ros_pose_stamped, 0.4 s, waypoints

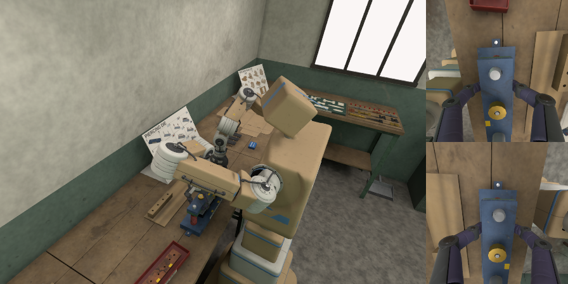R 306 -2 113, -1 -1 -100, -100 -6 1, 42, tips 0 -28 145, 0 30 146. L 290 207 114, -1 0 -100, 100 7 -1, 42, tips 0 29 146, 0 -30 146. Base. Camera -93 849 938, 39 -74 -55, -86 -50 7
right_pose: {position: {x: 0.3059, y: -0.0016, z: 0.1133}, orientation: {x: 0.730, y: -0.684, z: -0.001, w: 0.009}}
right_gripper: {position: 0.0424}
right_thumb: {thumb_x: 0.0000, thumb_y: -0.0285, thumb_z: 0.1453}
right_index: {index_x: 0.0000, index_y: 0.0305, index_z: 0.1462}
left_pose: {position: {x: 0.2904, y: 0.2074, z: 0.1142}, orientation: {x: -0.681, y: -0.732, z: 0.006, w: 0.004}}
left_gripper: {position: 0.0424}
left_thumb: {thumb_x: 0.0000, thumb_y: 0.0293, thumb_z: 0.1456}
left_index: {index_x: 0.0000, index_y: -0.0297, index_z: 0.1460}
base: {forward: 0.0000, left: 0.0000, turn_left: 0.000}

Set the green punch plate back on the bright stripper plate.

right_pose: {position: {x: 0.3059, y: -0.0021, z: 0.1066}, orientation: {x: 0.729, y: -0.685, z: -0.001, w: 0.008}}
right_gripper: {position: 0.0278}
right_thumb: {thumb_x: 0.0000, thumb_y: 0.0134, thumb_z: 0.1233}
right_index: {index_x: 0.0000, index_y: -0.0266, index_z: 0.1092}
left_pose: {position: {x: 0.2892, y: 0.2081, z: 0.1068}, orientation: {x: -0.682, y: -0.731, z: 0.005, w: 0.003}}
left_gripper: {position: 0.0278}
left_thumb: {thumb_x: 0.0000, thumb_y: -0.0129, thumb_z: 0.1233}
left_index: {index_x: 0.0000, index_y: 0.0259, index_z: 0.1103}
base: {forward: -0.0001, left: 0.0001, turn_left: 0.000}
